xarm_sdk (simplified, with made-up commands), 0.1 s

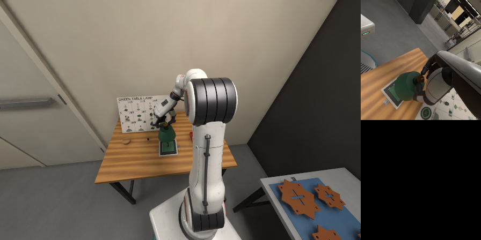R 532 -65 244, 3 1 -100, 6 100 1, 18, tips 24 39 155, 24 95 156, 9 62 105, -14 57 94, -30 56 84. Camera 14 115 797, 64 -36 -68, -49 -87 0
arm.set_servo_cartesian([532.1, -64.9, 243.9, 179.5, 1.9, 176.6])
arm.set_gripper_position(115)
arm.move_thumb(24.1, 38.6, 154.6)
arm.move_index(24.4, 94.5, 156.4)
arm.move_middle(8.7, 62.0, 105.3)
arm.move_ring(-13.9, 57.1, 93.5)
arm.move_little(-30.5, 55.5, 84.4)

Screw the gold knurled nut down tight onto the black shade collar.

arm.set_servo_cartesian([531.7, -64.2, 241.5, 179.4, 0.7, 190.2])
arm.set_gripper_position(117)
arm.move_thumb(23.7, 38.6, 154.6)
arm.move_index(24.4, 94.3, 156.3)
arm.move_middle(8.6, 62.1, 105.5)
arm.move_ring(-14.0, 57.0, 93.5)
arm.move_little(-29.6, 55.6, 84.0)
